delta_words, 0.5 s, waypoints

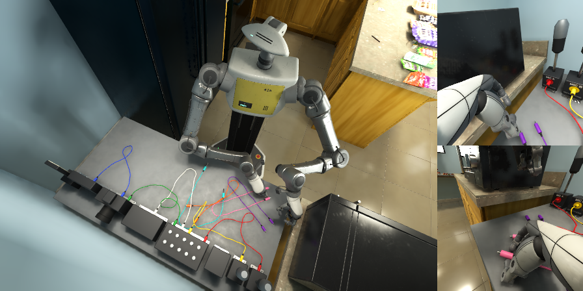R 326 1225 370, 49 87 10, 22 0 -98, 10, tips 17 32 122, 18 70 124, 7 47 80, -11 43 71. L 355 1065 178, -31 93 -21, -55 0 83, 10, tips 17 -32 122, 18 -70 123, 7 -47 80, -11 -43 71. Base. Camera 1229, 3 88 47, 100 -4 0

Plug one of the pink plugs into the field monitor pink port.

R down 1 tipright 1 close 8t501506500i501494500m500500500r500500500 L right 0 close 1t500499500i500500500m500500500r500500499 B500500500
